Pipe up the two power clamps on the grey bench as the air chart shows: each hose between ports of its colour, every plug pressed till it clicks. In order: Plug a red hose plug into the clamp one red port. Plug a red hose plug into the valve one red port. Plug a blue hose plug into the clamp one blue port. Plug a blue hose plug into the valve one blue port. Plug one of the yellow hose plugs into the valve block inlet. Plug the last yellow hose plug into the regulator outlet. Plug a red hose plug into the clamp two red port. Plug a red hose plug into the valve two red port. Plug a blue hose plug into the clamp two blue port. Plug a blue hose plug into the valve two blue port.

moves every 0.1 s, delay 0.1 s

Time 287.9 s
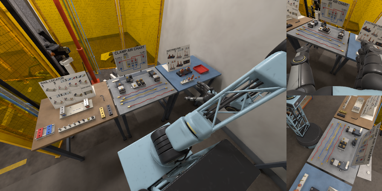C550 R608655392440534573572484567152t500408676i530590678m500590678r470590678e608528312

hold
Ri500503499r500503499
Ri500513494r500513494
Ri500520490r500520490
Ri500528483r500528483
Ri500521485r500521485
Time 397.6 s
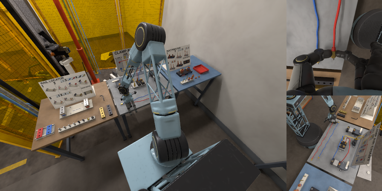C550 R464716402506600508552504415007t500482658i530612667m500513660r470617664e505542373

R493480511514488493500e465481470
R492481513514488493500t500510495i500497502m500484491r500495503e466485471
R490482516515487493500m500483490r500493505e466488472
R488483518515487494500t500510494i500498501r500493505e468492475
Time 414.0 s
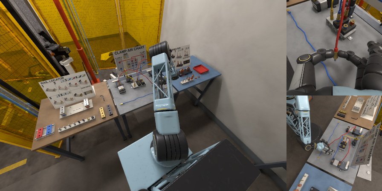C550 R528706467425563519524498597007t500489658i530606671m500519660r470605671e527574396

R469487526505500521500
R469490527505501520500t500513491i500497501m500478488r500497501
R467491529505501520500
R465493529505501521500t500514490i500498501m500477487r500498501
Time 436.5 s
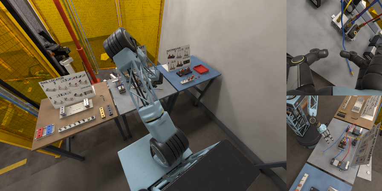C550 R514696446467586540538474589032t500471658i530625657m500526660r470622659e478551369

R544504521490490487500e505523521
R544506522490490487500e505528523
R542509521491489488500e505532524
R541511520491489488500
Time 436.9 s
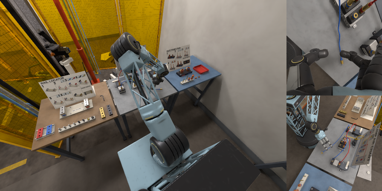C550 R532698453478594524522481596032t500471658i530625657m500526660r470622659e480559376

R539514520492488488500
R535518519493488488500
R531523516494487489500
R524525513494487490500
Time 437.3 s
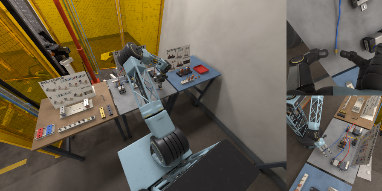C550 R550705462493599507499493600032t500471658i530625657m500526660r470622659e484579388

R514517507497492494500
R504506502
hold
hold
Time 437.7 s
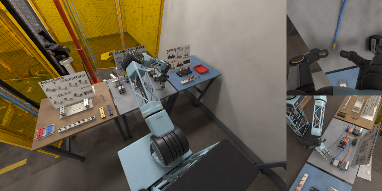C550 R556711465499600503489497599032t500471658i530625657m500526660r470622659e485584391

hold
R500500500
R500507501500501501500
R501519502500503502500
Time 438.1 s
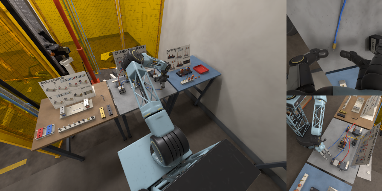C550 R556711465499600503489497599032t500471658i530625657m500526660r470622659e485585391

R501527503500504504500
R501527503500505504500
R501523502500504503500
R500518501
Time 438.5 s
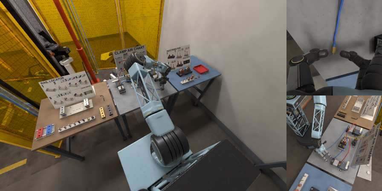C550 R556720466495600503495497600032t500471658i530625657m500526660r470622659e488590394

R499513500
R499511500
R499507500
R500503500
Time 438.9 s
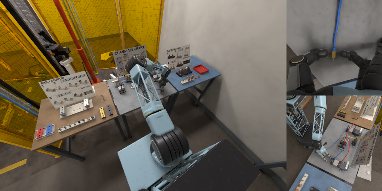C550 R556728466494600503497497600032t500471658i530625657m500526660r470622659e490595396

R500500500
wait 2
Rt500504500m500497500r500502498
Rt500505500m500495500
hold
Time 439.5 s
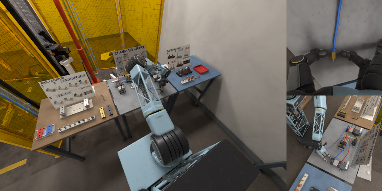C550 R556728466494600503496497600031t500472658i530625657m500526660r470622659e490595396

Rt500504500m500495500r500503497
Rm500495500
Rt500503500m500495500
Rt500503500m500495500
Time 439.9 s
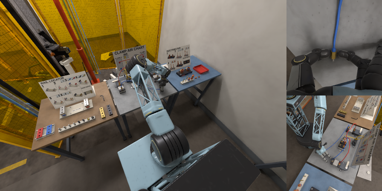C550 R556728466494600503496497600019t500477658i530625657m500519660r470621660e490595396

Rt500504500m500495500
Rt500504499m500495500
Rt500504499m500495500
Rt500502498i500499501m500495498
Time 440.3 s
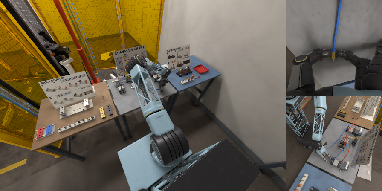C550 R556728466494600503496497600011t500480658i530625657m500514660r470621661e490595396

Ri500497503m500496497r500502498
R500496500t500503498i500495504m500494497r500501499
R500490500t500503499m500495498r500501499
R500484500i500497502r500501499
R500482500t500504498i500497502m500494497r500501499
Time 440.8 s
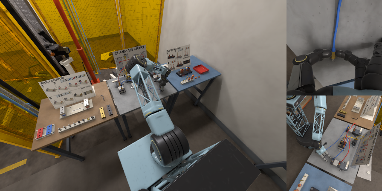C550 R556725466494600503496497600008t500481658i530619661m500512660r470619662e489593395

R500486500t500505498i500496503r500501499
Rm500492496
R500498500t500506498i500497503r500502499
Ri500497502m500490495
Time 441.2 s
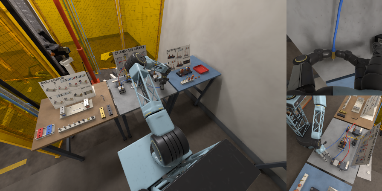C550 R556721466494600503496497600008t500481658i530616664m500512660r470616664e489591394

hold
Rt500507497i500497502m500488494r500499501
Rt500508496m500488493r500496503
R500499499500500502500t500509496i500498502m500487493r500497502
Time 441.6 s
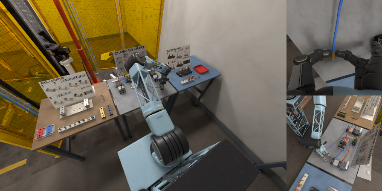C550 R556720466494600503496497600007t500482658i530613666m500512660r470618663e489591394

R500494497503502508500m500486492r500499501
R500489496505505513500t500509495i500498501m500485491r500498501
R498486496506506516500
R494486497506506517500t500510495i500498501m500483490r500498501
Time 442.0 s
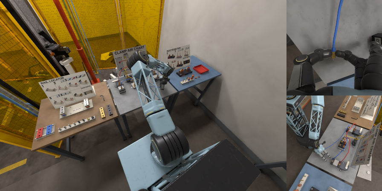C550 R555717465482598508502492600007t500482658i530610668m500512661r470614666e497583395

R491486499506507517500t500510494i500498501m500483489r500496503
R490486499506507517500t500511494i500498502m500482489r500495503
R487486500506506518500
R485488501506506518500t500512493i500497502m500481487r500497502
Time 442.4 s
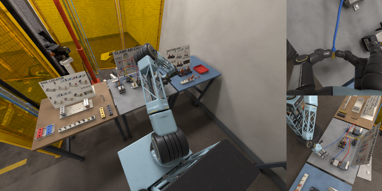C550 R551712465463591518513485598007t500482658i530609669m500512661r470610668e506576395

R483488503505506517500i500499500m500480487r500497502
R481488503505506517500
R479489504506507517500t500513492i500498501m500479486r500497501
R478490505506507518500
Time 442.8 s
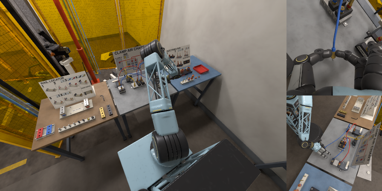C550 R542706467442575531527482594007t500482658i530607670m500512661r470606671e518571395

R476491507506507518500t500514492i500496502m500478485r500498501
R475491508505507517500i500497502m500477484r500498501
R473492508505507517500
R472493509506507517500t500515491i500498501m500476483r500498501
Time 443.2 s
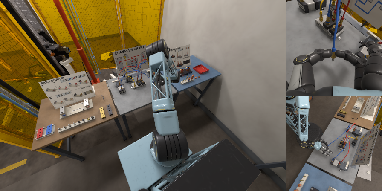C550 R531701470430556543541483589007t500482659i530603672m500512661r470603672e525571395

R471495510506507517500i500497501m500475482r500498501
R471496511506507517500
R470497512506507517500t500516490i500498501m500474481r500497502
R470499513506508517500
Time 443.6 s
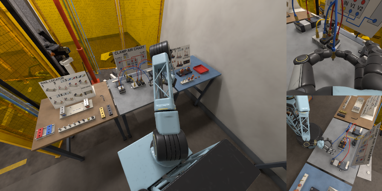C550 R519698475424534555554487583007t500482659i530600673m500512660r470601673e529575397

R470500515506508517500t500517489i500498501m500473480r500497502
R470502516505508517500
R471505517505508517500t500518489i500497501m500472479r500497501
R474506516505508515500t500518488i500497501m500471478
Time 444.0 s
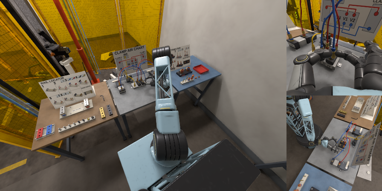C550 R506698482425511565565496576007t500482659i530598674m500512660r470598675e531585401

R485504510504505509500
Ri500498501r500499501
hold
hold
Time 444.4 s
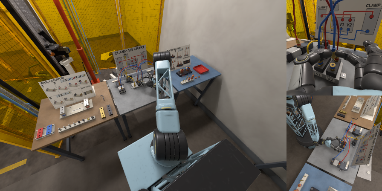C550 R501699486429500570570500571007t500482658i530595676m500512660r470596676e532590402

hold
hold
R499500499
R498500499
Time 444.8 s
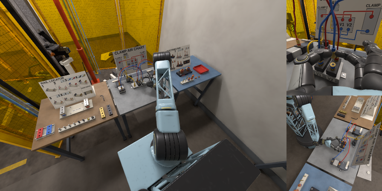C550 R501699486429500570570500571007t500482658i530595676m500512660r470595676e532590402

R498500500
hold
hold
R501501500
R502506499
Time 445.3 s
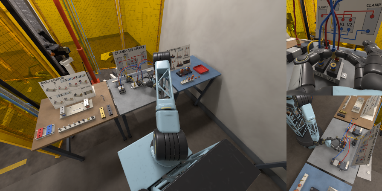C550 R500699486429500570570500571007t500482658i530595676m500512660r470595676e532590402

R503510499
R502510499
R501508500
R500507500
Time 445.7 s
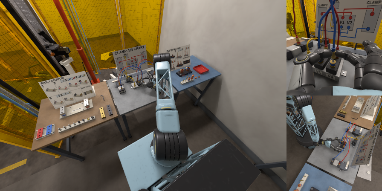C550 R501702485429500570570500571007t500482658i530595676m500512660r470595676e533593403

R499507501
R499506501
R500507500e497508502
R500508500
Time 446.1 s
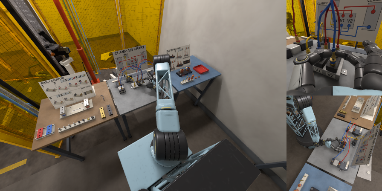C550 R501705486429500570570500571006t500482658i530595676m500512660r470595676e532596404

R500508500
R500510499
R500512499
hold
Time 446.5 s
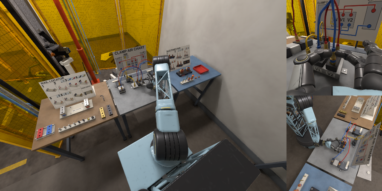C550 R501707486429500570570500571006t500482658i530595676m500512660r470595676e532598405

R501507499499500500500
hold
hold
R500503499
R500499499
